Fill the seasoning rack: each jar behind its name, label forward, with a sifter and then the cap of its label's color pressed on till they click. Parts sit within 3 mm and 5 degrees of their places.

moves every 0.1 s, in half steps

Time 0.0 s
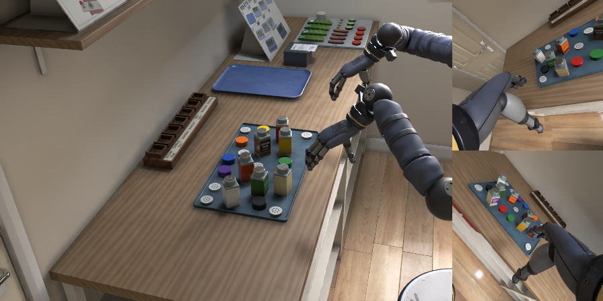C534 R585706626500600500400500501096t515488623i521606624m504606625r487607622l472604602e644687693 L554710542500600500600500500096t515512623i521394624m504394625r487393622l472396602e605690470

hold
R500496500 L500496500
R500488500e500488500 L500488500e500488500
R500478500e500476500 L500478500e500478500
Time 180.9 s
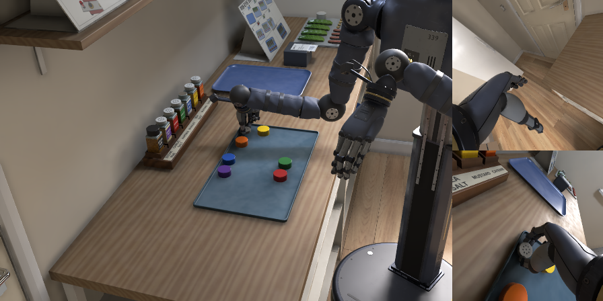C534 R497757669500600500526500597031t515526623i523572625m506572625r490540564l479539557e570719633 L555675491500600500572500570096t515512623i521394624m504394625r487393622l472396602e642655476

R500490500t505541481i498475493m499477491r500500497
R500478500r500500497l501500498
R500466500t505542480r500500497l500500498
R502460500i496477492r500500497l500500498
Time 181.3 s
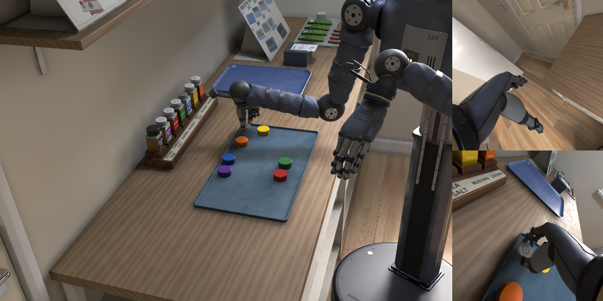C534 R497751669500600500526500597029t515526624i525571625m504570625r490540561l479539555e569719633 L555675491500600500572500570096t515512623i521394624m504394625r487393622l472396602e642655476

R500462500
R500470500i496476492r500501497l500501498
R500482500
hold
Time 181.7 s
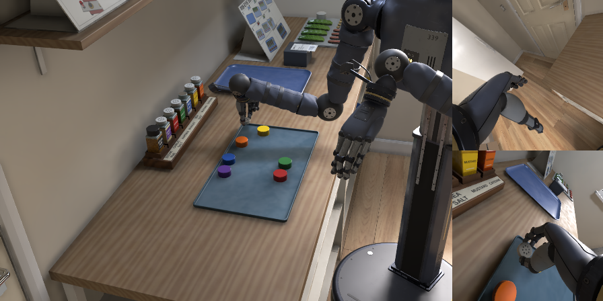C534 R497746669500600500526500597029t515526624i525571625m504570624r490540558l479540553e568719633 L555675491500600500572500570096t515512623i521394624m504394625r487393622l472396602e642655476

Rr500501498l500501498
hold
R498498500
R487488496r499502499l500501500
R472476491500498500500
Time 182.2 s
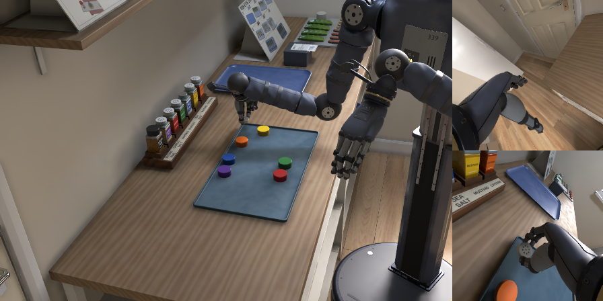C534 R495744668500600500526500597029t515526624i525571625m504570624r490542556l478542551e566718633 L555675491500600500572500570096t515512623i521394624m504394625r487393622l472396602e642655476

R457464486500490500500e461488507
R442454484500480500500e453484499
R430446487500474500500e442476472
R421438491498470500500e432466454
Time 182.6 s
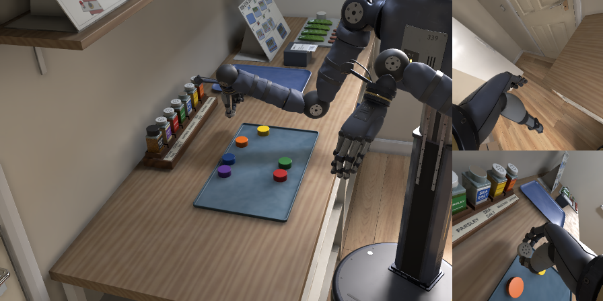C534 R482734665500600500511500599029t515526624i525571625m504570624r490543556l478542551e556715631 L555675491500600500572500570096t515512623i521394624m504394625r487393622l472396602e642655476

R414438498500468500500e428458453
R412442507500466502500e430456473
R412444521500466502500e436456506
R415448534500466502500
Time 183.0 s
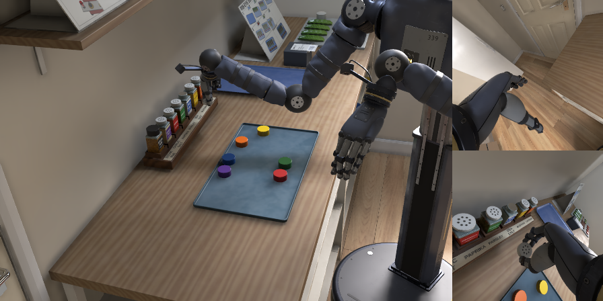C534 R462721668500600500485500599029t515526624i525571625m504570624r490543556l478542551e541705626 L555675491500600500572500570096t515512623i521394624m504394625r487393622l472396602e642655476

R418466550500466502500
R420484564500468502500i496475491
R430498572500472502500
R440508572500478502500
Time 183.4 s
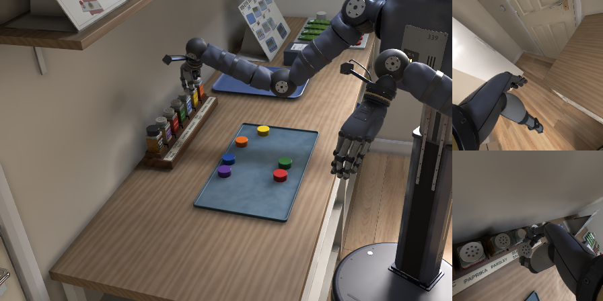C534 R446718682501600500464500593029t515526624i525571625m504570624r490543556l478542551e530696637 L555675491500600500572500570096t515512623i521394624m504394625r487393622l472396602e642655476

R457512565500488502500
R470512555
R481510538
R490508522
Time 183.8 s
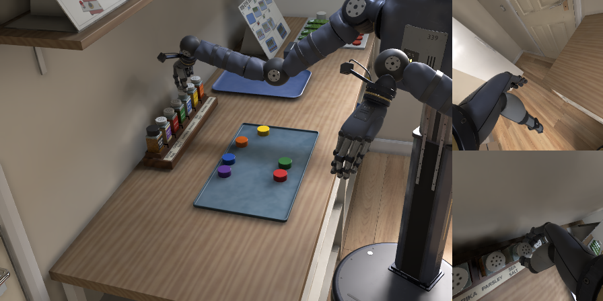C534 R440720691500600500461500592029t515526624i525571625m504570624r490543556l478542551e525689645 L555675491500600500572500570096t515512623i521394624m504394625r487393622l472396602e642655476

R498506511
hold
hold
hold
R500508500
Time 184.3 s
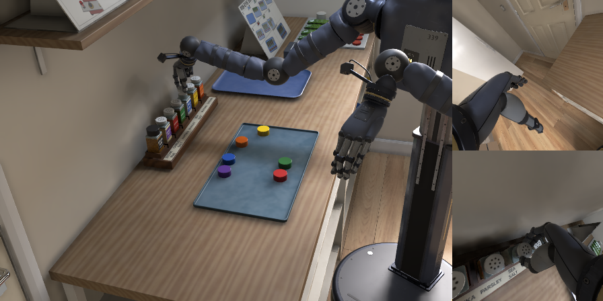C534 R440721693500600500461500592029t515526624i525571625m504570624r490543556l478542551e525689646 L555675491500600500572500570096t515512623i521394624m504394625r487393622l472396602e642655476

R498516500
R498518500
R498516500
R500516500
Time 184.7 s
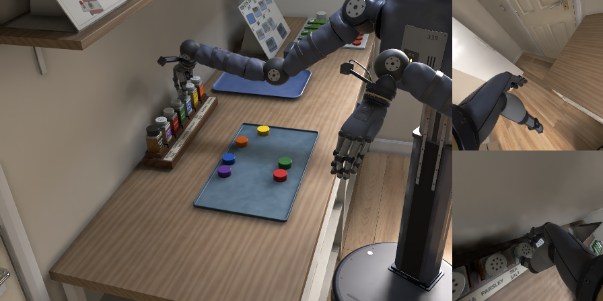C534 R439724693500600500461500592029t515526624i525571625m504570624r490543556l478542551e526689646 L555675491500600500572500570096t515512623i521394624m504394625r487393622l472396602e642655476

R502518500
R502524500t506543479m502480492
R500532500
R498530500
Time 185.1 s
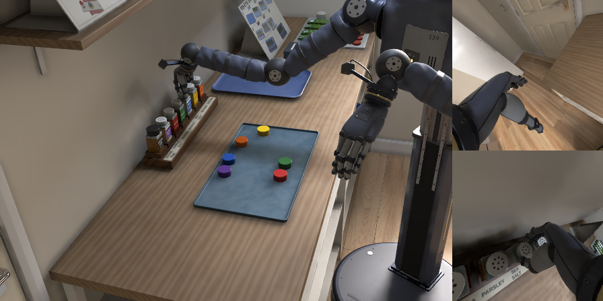C534 R439727693499600500461499592030t515525624i525570625m506570624r490543556l478542551e526690646 L556675491500600500572500570096t515512623i521394624m504394625r487393622l472396602e642655476

R500534498
R498534498i496478493m499480492
hold
hold
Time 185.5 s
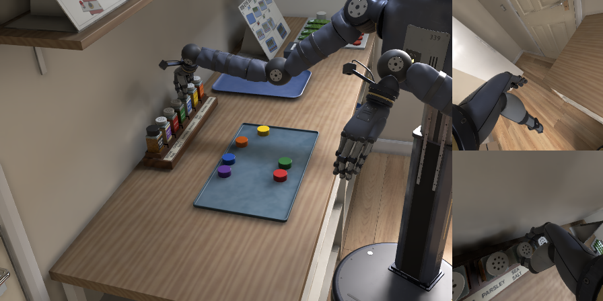C534 R439727693498600501461498592030t515525624i525570625m506570624r490543556l478542551e526690646 L556675490500600500572500570096t515512623i521394624m504394625r487393622l472396602e642655476

R498516500t504534486i497483495m500485494
R498502500t501512497i499494499m500495499
R498500500t500499500i500501500m501500500
Rt500498500i500502500m500502500
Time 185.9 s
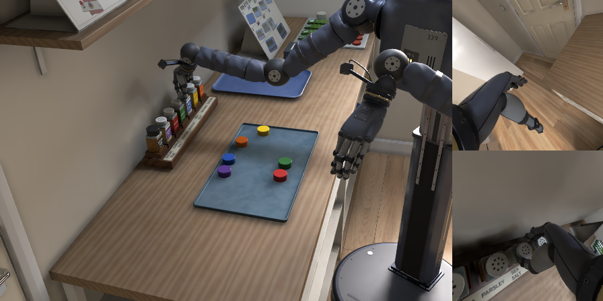C534 R439727693500600500461500592033t515523624i525571625m506571624r490543556l478542551e526690646 L555675491500600500572500570096t515512623i521394624m504394625r487393622l472396602e642655476

R502500498t500498500i500504500m500503500
R502496498t500497500i500504500m500504500
R500482500t500490500i499508500m500510500r500498504l501498503
R504466499t500492500i499506500m500508501r500499504l500499503
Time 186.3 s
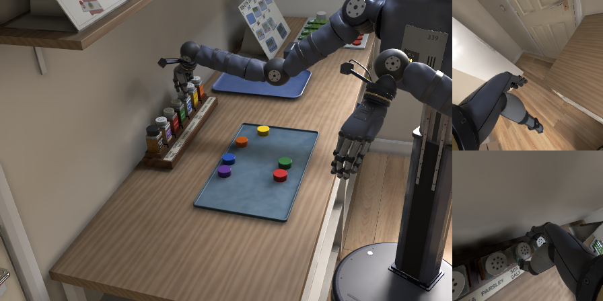C534 R440726693500600500461500592042t514519624i525576625m506576624r490542557l478542552e526689646 L555675491500600500572500570096t515512623i521394624m504394625r487393622l472396602e642655476

R528462489500496500500t501495500i499503500m500504501r500498507l501498505
R559470477500490500500t501497500i499503500m500502500l500499503
R582478468500486500500t500497500m500501500r500500504l500500502
R595488466500486498500r500500502l500500502
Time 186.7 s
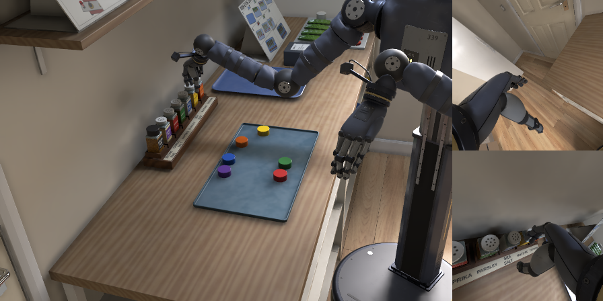C534 R453718687499600500454499589055t515512624i524581625m506582625r490541564l478540556e534699642 L555675491500600500572500570096t515512623i521394624m504394625r487393622l472396602e642655476

R599506463500486498500r500500502
R597524463500484498500
R595536466500484498500r500500501l500500501
R593544466500484498500r500500501
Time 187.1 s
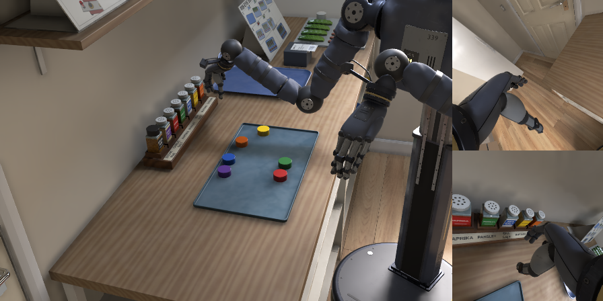C534 R471722681499600500445499584056t515511624i524582625m506582625r490540565l478540558e552712637 L555675491500600500572500570096t515512623i521394624m504394625r487393622l472396602e642655476

R593548466500486498500l501500501e603546483
R591548464500486498500
R589546467500484500500
R587546467498486500500l500499501e613518485
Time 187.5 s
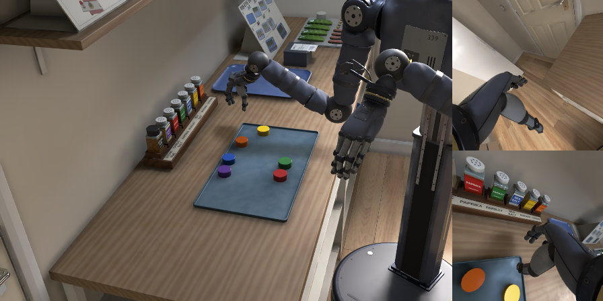C534 R493734672499600500435499576056t515511624i524582625m506582625r490540566l479540559e575721632 L555675491500600500572500570096t515512623i521394624m504394625r487393622l472396602e642655476

R585544468500488498500e618510512
R580540471500492498500e618502543
R567534475e601494552
R551528480e578488546
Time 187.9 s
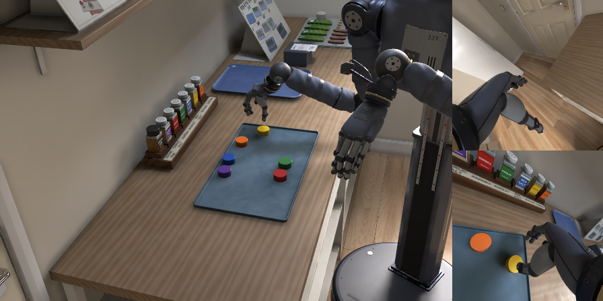C534 R509742666500600500432500573056t515511624i524582625m506582625r490540566l478539560e600721639 L556675491500600500572500570096t515512623i521394624m504394625r487393622l472396602e642655476

R536520487e553488533
R523514492e534492520
R511506494e516496511
Re505498503
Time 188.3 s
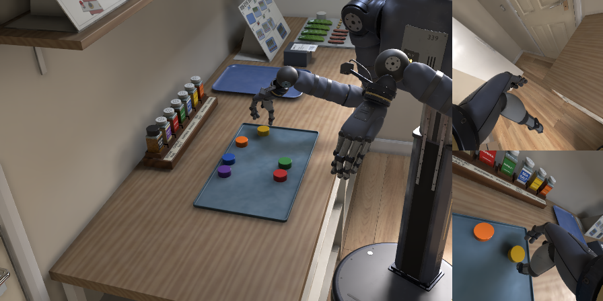C534 R514744664500600500432500573056t515511624i524582625m506582625r490540566l478539560e608719644 L555675491500600500572500570096t515512623i521394624m504394625r487393622l472396602e642655476

hold
hold
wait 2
R500520500500498500500e509498517
R500540500e516492532
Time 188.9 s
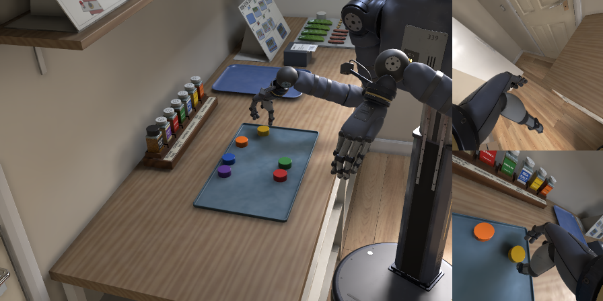C534 R513745664500600500432500573056t515511624i524582625m506582625r490540566l478539560e609719645 L555675491500600500572500570096t515512623i521394624m504394625r487393622l472396602e642655476

R500544500e515490536
R500538500t500501500e511490535
R500524500t501511499i500495500m500495499r500500499l501501499e506492531
R500512500t500503500i500498500m500498500r501500500l501500500e502494524
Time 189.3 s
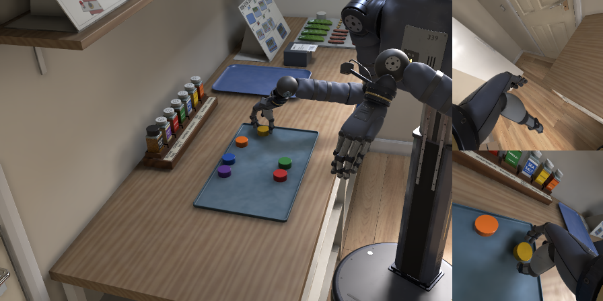C534 R514754664500600500431500572053t515513624i524581625m506581625r490540566l479539560e611717652 L555675491500600500572500570096t515512623i521394624m504394625r487393622l472396602e642655476

Rt501514499i499492500m500493499r500500499l500500499e500496512
Rt500497501i500500501m500501501r500500501l500500501
Ri500501500
Rt500505500i500496500m500497500r499500500
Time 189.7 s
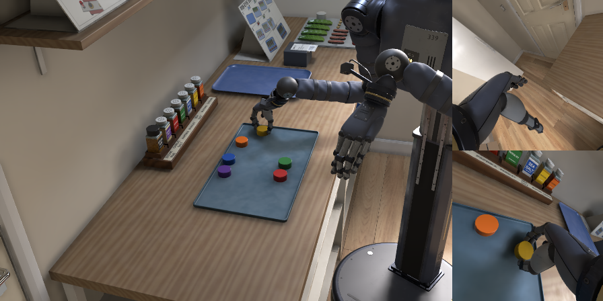C534 R514754664500600500431500572046t515517624i523578626m506579625r490540566l479539560e611716654 L555675491500600500572500570096t515512623i521394624m504394625r487393622l472396602e642655476

Rt502526494i499486498m500487497r500500497l500500498
Rt504542485i498478495m499479493l501500497
Rt500506499i500496499m500497499r501500500l501500500
Rt501522494i499487497m500489497r500500499l500500499
